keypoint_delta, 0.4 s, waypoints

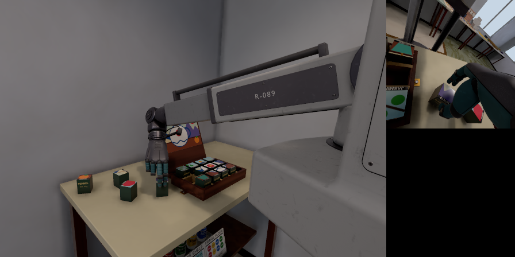R -97 340 686, 0 100 -1, 17 -1 -98, 53, tips 15 12 122, 24 77 123, 7 81 123, -9 31 79, -18 32 70. Base. Camera 390, 1 22 98, 100 -4 0

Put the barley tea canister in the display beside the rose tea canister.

R500508500502501489497501513t500505500i500493500m500492500r500500499l500500500 B500500500
